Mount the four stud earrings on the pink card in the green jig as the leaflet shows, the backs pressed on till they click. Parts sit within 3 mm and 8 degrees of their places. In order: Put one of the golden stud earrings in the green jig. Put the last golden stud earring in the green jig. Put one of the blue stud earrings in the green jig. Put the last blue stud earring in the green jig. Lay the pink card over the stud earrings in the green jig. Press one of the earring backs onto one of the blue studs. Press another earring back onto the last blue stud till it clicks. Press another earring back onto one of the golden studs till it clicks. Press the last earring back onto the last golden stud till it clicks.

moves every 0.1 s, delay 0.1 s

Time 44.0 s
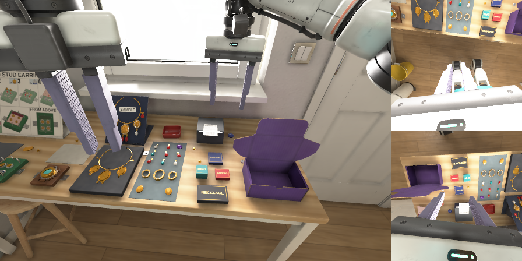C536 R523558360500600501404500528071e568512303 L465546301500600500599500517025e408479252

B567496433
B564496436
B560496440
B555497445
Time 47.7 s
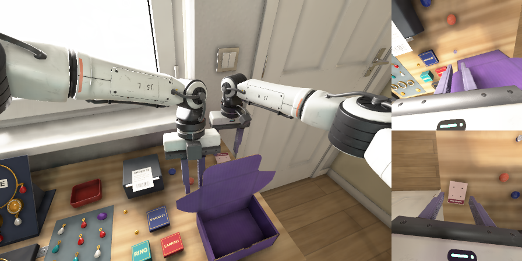C536 R529615370500600500401500485071e570540308 L499608319505597475599500517025e443514291

L500525500
L500518500e499514505
L500509501
L500502501
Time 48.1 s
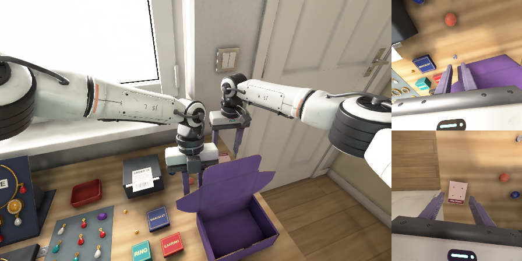C536 R529616370500600500401500485071e570541308 L499616319505597474599500517025e443520293

L500500500500500500500
hold
L500502500
L499511500
L498521500500500501500e500516504
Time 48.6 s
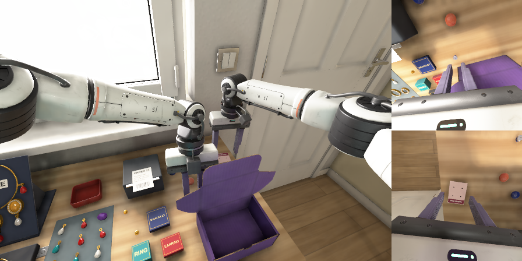C536 R529616370500600500401500485071e570541308 L499617319505597474599500517025e443520293

L499523500e498520504
L500520500e499517503
L500513500
L500508500
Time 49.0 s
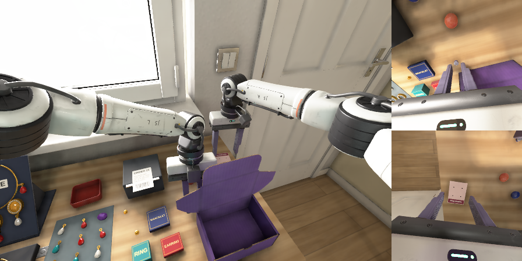C536 R528616370500600500401500485071e570541308 L499626319504596474599501517025e443528295

hold
hold
L500500500500500500486
hold
hold
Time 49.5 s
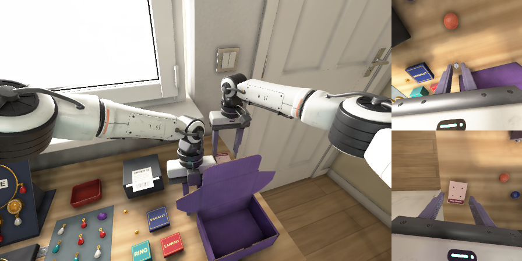C536 R528615370500600500401500485071e570541308 L499627319504597474599500517025e444528295

hold
hold
hold
R500511500
R499522500
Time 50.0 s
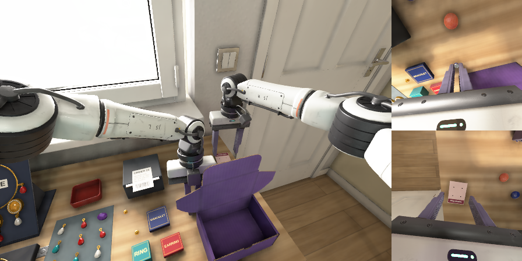C536 R529615370500600500401500485071e570541308 L499627319504597474599500517013e444528295

R499525500
R499520500
R500513500
R501507500
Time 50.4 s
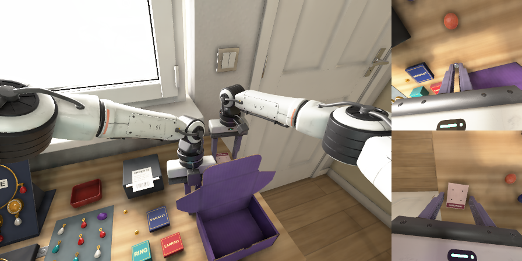C536 R528625370500600500401500485071e568546308 L499627319504597474599500517013e444528295

R501503500500500500500
R500501500
hold
R500500500500500500484
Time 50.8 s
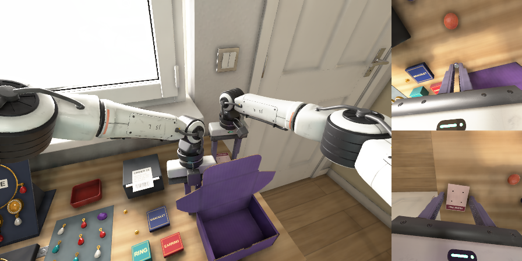C536 R528627370500600500401500485071e568546308 L499627319504597474599500517013e444528295

R500500500
hold
hold
hold
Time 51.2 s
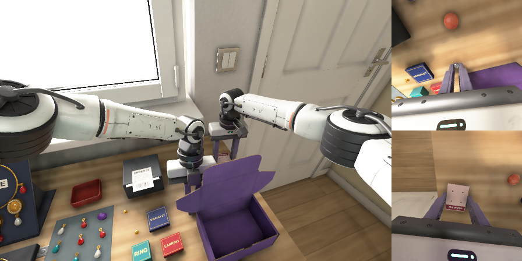C536 R528627370500600500401500485057e568546308 L499627319504597474599500517013e444528295

hold
R500485500 L499486503
R500470500 L497472505
R501457499 L492461507501502500500
R500451497499502500500 L486457506502506500500
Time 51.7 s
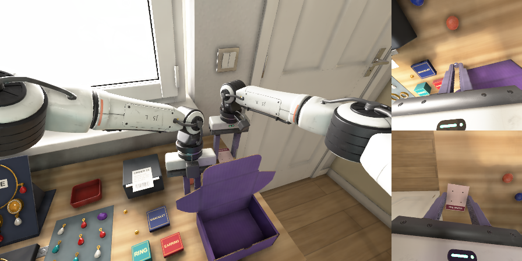C536 R528616370500600500401500485057e570541308 L497617321504597475599500516013e441523294

R501447496499505500500 L479458505504510500500
R502448494500506500500 L474462502506514500500
R503448493500508500500 L471469498507516500500
R503448491500509500500 L471475493507516500500
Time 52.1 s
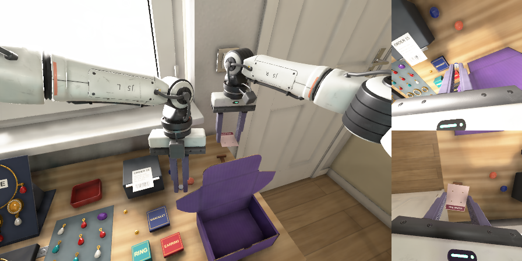C536 R529593368500600500400500494057e573530307 L487601321500599483600500497013e431510289

R503448491500509500500e504472494 L471480487506516500500
R503448491499509500500e500473493 L471484482506516499500
R505450486499510500500e504474492 L471488478506516499500
R507455479499510500500 L472490476506515499500
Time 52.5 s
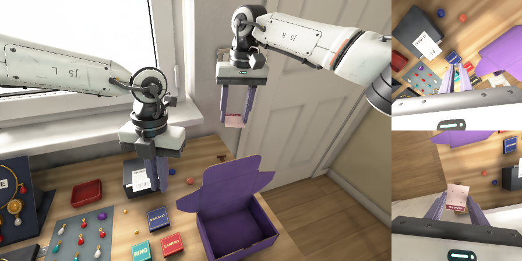C536 R530573364500600500400500507057e574521305 L476594315499600493597500476013e420503283

R512465468500509500500 L475492476505512499500e468487476
R515476459500509500500 L478493479503509499500e472491478
R516486455499508500500 L484495483501506499500e479496483
R515494455499507500500 L488497488500507500500
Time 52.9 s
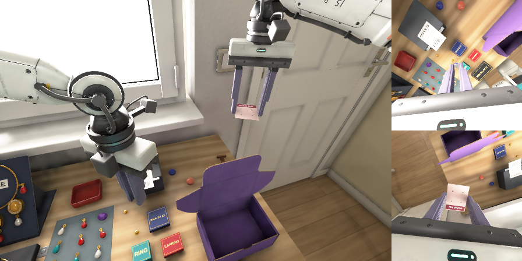C536 R536559349500600501402500521057e585513299 L465591306500600500591500459013e405498273

R513498461499506500500 L493498494500522500500
R511498467499505500500 L498499498500539500500
R508499475 L500500500499548500500
R506499482 L500501500499550500500e496510505
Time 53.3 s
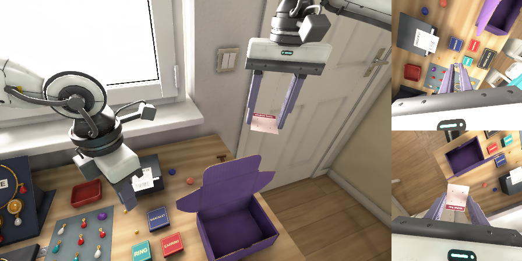C536 R541557332500600501404500529057e601512291 L463590303500600500560500420013e399501271

R504500490 L500500500500550500500
L500500500500550500500
L500501500500550500500
R499500500499500500500 L500500500500549500500e496509502
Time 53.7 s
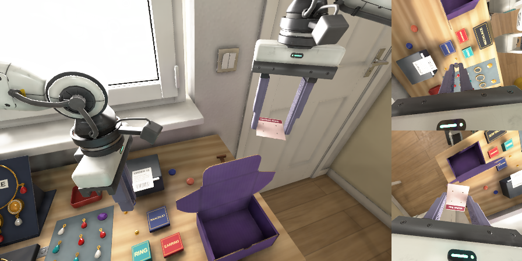C536 R542557330500600500404500529057e603512290 L463590303500600500489500401013e397506272

R500500500 L500500500500549500500
R500500500 L500500500500550500500
L500500500500550500500e497509503
L500500500500550500500
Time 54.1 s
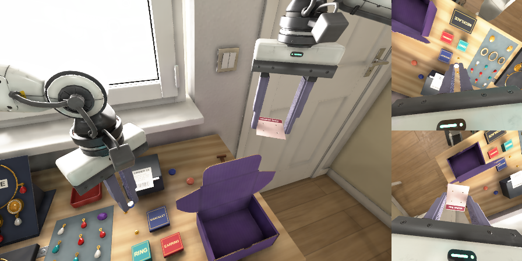C536 R542557330500600500404500529057e602512290 L463590303500600500431500427013e396509273

L500500500500550500500
L500500500500550500500e498507502
L500500500500550500500
L501500500500546500500
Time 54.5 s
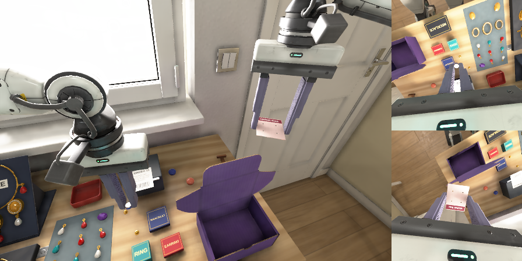C536 R542557330500600500404500529057e602512290 L463590303500600500400500503013e394514275

L500500500500529500500
L500500500500511500500
hold
hold
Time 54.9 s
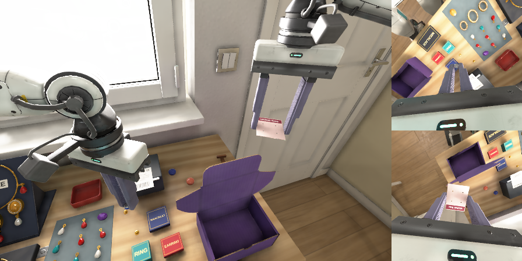C536 R542557330500600500404500529057e602512290 L463590303500600500404500529013e394516275

hold
B495500504
B488500512
B479500521
R499499499 L499500499 B471499529
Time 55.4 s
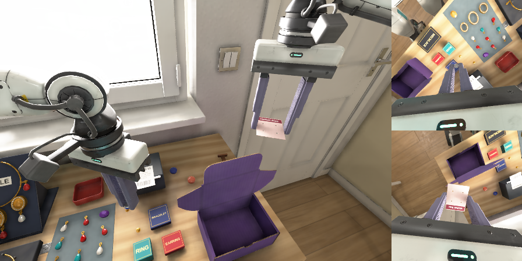C536 R542558330500600499404500529057e601512290 L463590303500600500404500529013e393516272

L499500499 B463499537
B456498544
B449498550
B444497556
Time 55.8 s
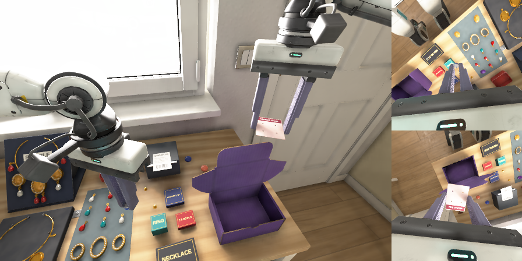C536 R542558330500600499404500529057e602512290 L463590303500600500404500529013e394516275

B439496561
R499500500 B436496564
L500499499 B433496567
B431496569
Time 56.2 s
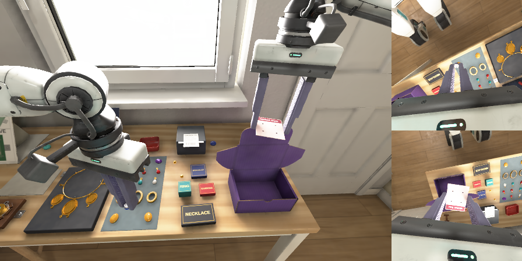C536 R542558330500600499404500529057e602512291 L463590303500600500404500529013e394516275

L499500500 B430495571
L500500500 B430495570
B431496569
B434496566
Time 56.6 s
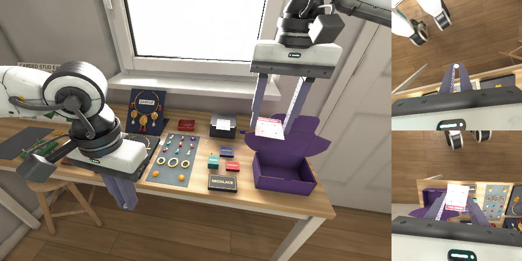C536 R542558330500600500404500529057e602512291 L463590303500600500404500529013e394516275

B438496563
B442497558
B447497553
B453498547
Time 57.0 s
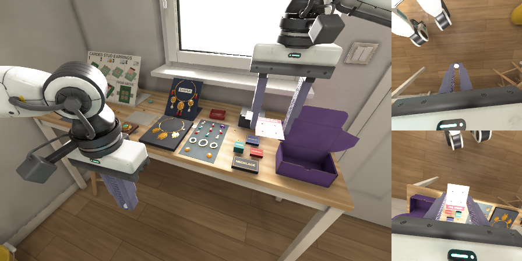C536 R542558330500600500404500529057e602512291 L463590303500600500404500529013e393516275

R501500500 B460498540
L501500501 B468499532
R501500501 B476500525
B484500516
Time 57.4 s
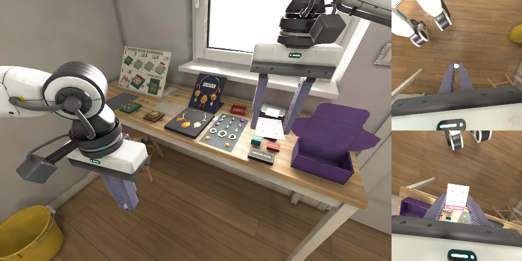C536 R542557330500600500404500529057e602512291 L463590303500600500404500529013e394516275

R501501501 L500501501 B492500508
B501500506
B509500512
B517500524
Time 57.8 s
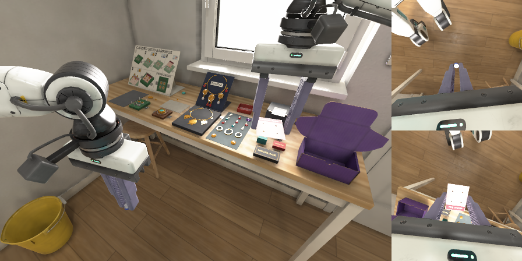C536 R542557330500600500404500529057e601513292 L463590303500600500404500529013e393516275

B525501536
R498500501 B532502547
B538502556
L499500500 B544502563
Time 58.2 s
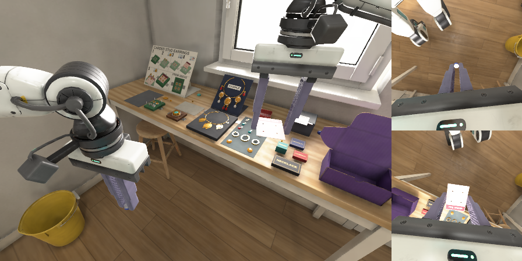C536 R542557330500600500404500529057e602513291 L463590303500600500404500529013e394516275

B548503569
B551504574
B552504578
R499500500 L499500500 B553504578
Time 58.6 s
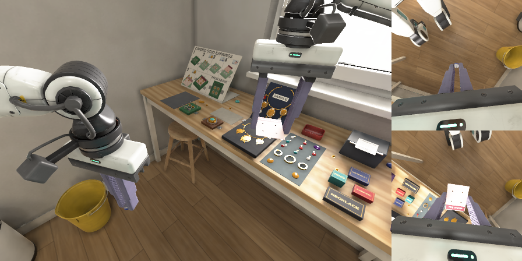C536 R542557330500600500404500529057e602512291 L463590303500600500404500529013e393516275

B553504577
B551504574
B548503570
B543502564
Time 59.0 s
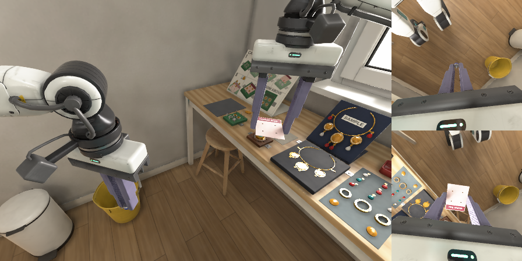C536 R542558330500600499404500529057e599512295 L463590303500600500404500529013e392516274

B538502556
B532502547
B525501537
R501499499 L501500500 B518500526
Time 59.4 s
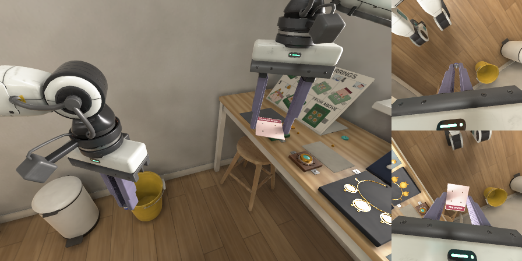C536 R542558330500600499404500529057e601512293 L463590303500600500404500529013e393516274

B510500514
R502500499 B504500503
B506500493
B513500484
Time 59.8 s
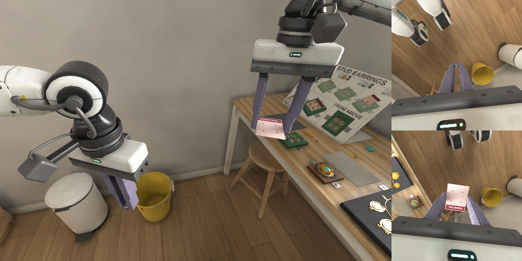C536 R542557330500600500404500529057e603513291 L463590303500600500404500529013e394516276

B523500476
L501501502 B531499468
R501500500 B538498460
B544498452
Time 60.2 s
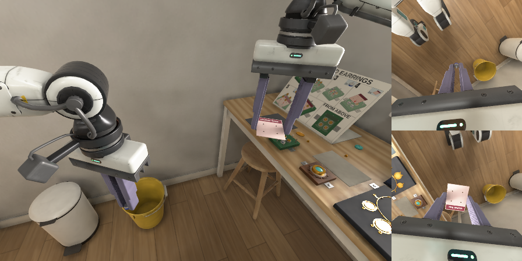C536 R542557330500600500404500529057e602513291 L463590304500600500404500529013e394516275

L501500500 B550498446
B556497440
B560496435
B564496431
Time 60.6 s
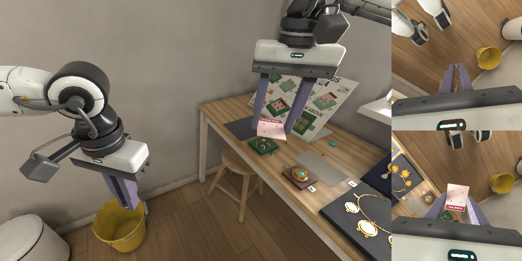C536 R543557330500600500404500529057e603513290 L463590304500600500404500529013e394516276

B567496428
R501500500500501500500 B569495425
B570495423
B571495423
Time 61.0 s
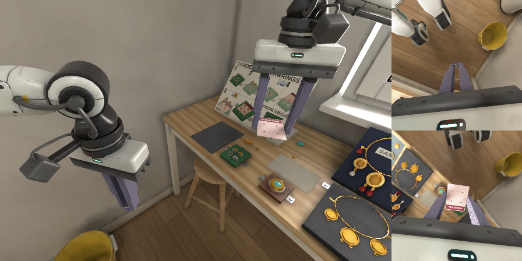C536 R543557329500600500404500529057e605513291 L463590303500600500404500529013e396516282

B571495424
B569495425
B566495427
B563496431
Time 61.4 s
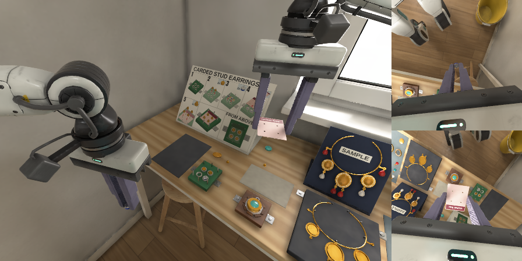C536 R543557329500600500404500529057e605513291 L463590303500600500404500529013e396516282

B559496436
R499500500 B555497441
B549498447
B543498453
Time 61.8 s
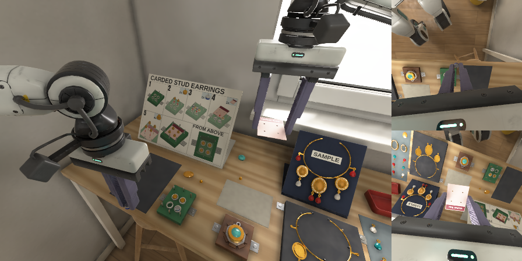C536 R543557329500600500404500529057e603513290 L463590303500600500404500529013e394516275

B536498461
B529499469
B521500477
R499499499 B513500485
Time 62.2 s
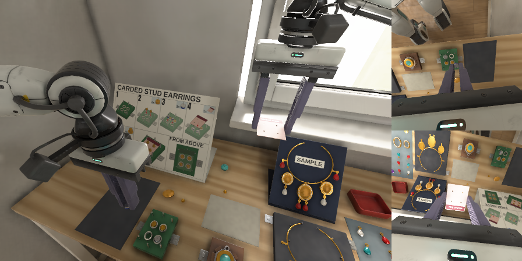C536 R543558330500600500404500529057e603513290 L463590303500600500404500529013e394516277

R499499499500499500500 L499499499 B506500493
hold
R499500500
hold
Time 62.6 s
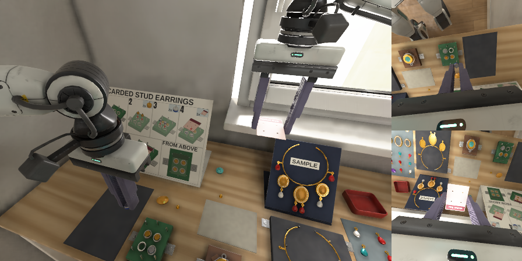C536 R542557330500600500404500529057e602513290 L463590303500600500404500529013e394516275

hold
hold
hold
L502512496503500499500
L504525492506500498500
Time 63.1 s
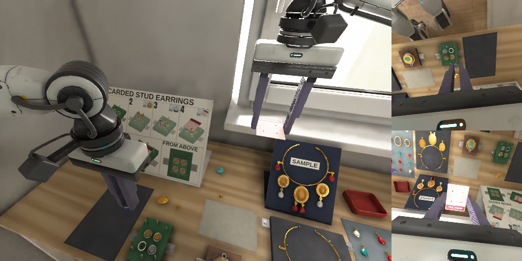C536 R542557330500600500404500529057e602513290 L463590303500600500404500529013e394516275

L504535489509500497500
L505539488513500497500
L505537489513500496500
L505531491510501496500
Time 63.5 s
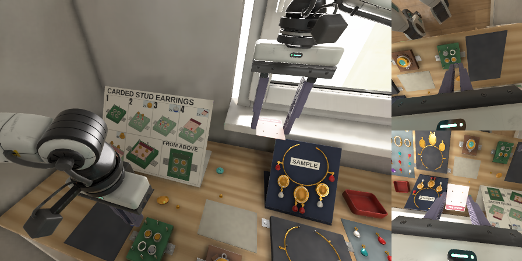C536 R542557330500600500404500529057e602513290 L465604299504599514404499529013e391521275

L504524494506501498500e499511503
L502518497504500499500
L501510499
hold
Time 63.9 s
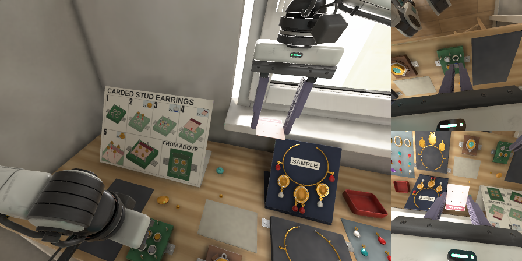C536 R542557330500600500404500529057e602513290 L466615296507597525404500529013e390528276

hold
hold
L499507500
L499514500
